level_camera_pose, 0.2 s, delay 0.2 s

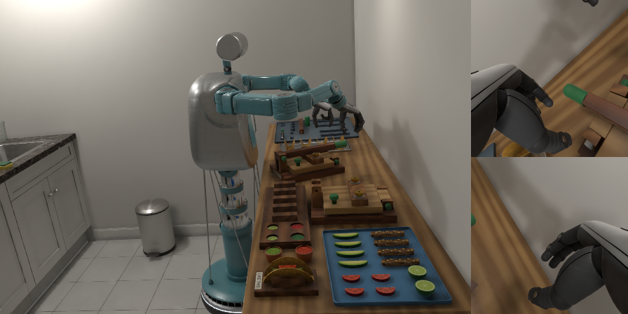R 445 517 1773, 0 100 0, 96 0 29, 42, tips 15 18 124, 24 75 125, 7 75 125. L 366 533 1976, -2 100 0, -99 -2 12, 29, tips 15 -16 125, 15 -77 125, 7 -44 74. Base. Camera 734, -3 31 95, 99 11 0
R611629693500600500596500529042t500500500i500500500m500500500 L591633744498600500401498512029t500500500i500500500m500500500 B500500500

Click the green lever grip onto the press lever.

Rt500499500m500499500 B507602644
